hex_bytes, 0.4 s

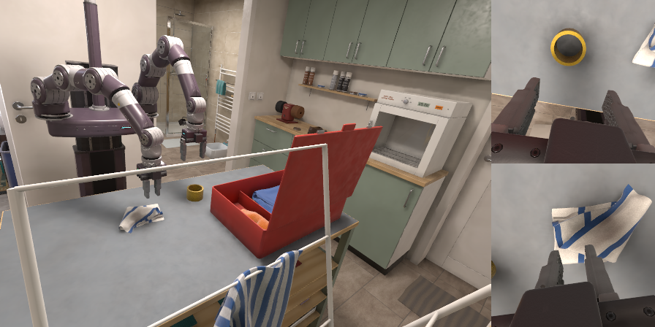R -292 514 839, 0 100 0, -75 0 -66, 30. L -177 417 1022, -1 100 0, -78 -1 -62, 80. Base. Camera 1462, 5 38 92, 99 -13 0

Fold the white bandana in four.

8658DB8188027F6586A65800800800800800800253800800800
